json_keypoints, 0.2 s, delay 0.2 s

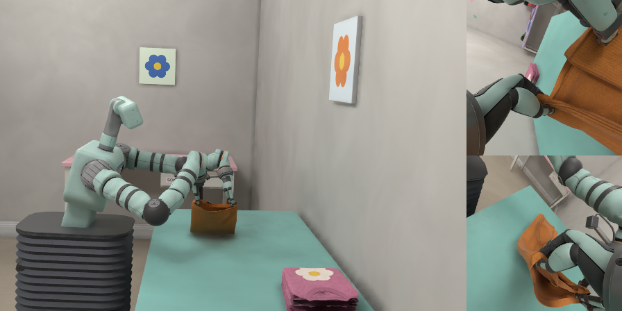R 485 -123 164, 5 -3 -100, 14 99 -3, 0, tips 11 32 105, 18 44 105, 3 45 106. L 621 -130 164, 32 -7 -94, -2 100 -8, 1, tips 12 -29 105, 15 -44 106, 6 -42 107. Base. Camera 470 -2192 656, 7 99 -14, 100 -7 4
{"right": {"points": [478.7, -119.4, 283.4, 483.8, -133.3, 163.9, 486.6, -113.5, 163.4], "thumb": [11.5, 32.4, 104.5], "index": [18.0, 43.7, 105.2], "middle": [3.0, 45.3, 106.2]}, "left": {"points": [581.8, -122.1, 276.8, 620.5, -119.7, 162.7, 620.9, -140.4, 164.3], "thumb": [11.5, -29.3, 105.4], "index": [14.7, -43.5, 105.7], "middle": [6.2, -41.8, 106.5]}, "base": [0.0, 0.0, 0.000]}

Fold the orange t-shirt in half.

{"right": {"points": [480.0, -66.2, 309.4, 484.8, -86.1, 190.8, 487.6, -66.3, 189.3], "thumb": [17.8, 68.4, 83.0], "index": [14.9, 19.8, 91.1], "middle": [4.5, 30.0, 97.8]}, "left": {"points": [584.2, -68.9, 303.3, 621.7, -73.2, 188.9, 621.8, -93.0, 191.5], "thumb": [14.5, -52.3, 96.4], "index": [16.7, -30.5, 99.7], "middle": [4.2, -32.8, 101.5]}, "base": [-0.1, 0.1, 0.000]}
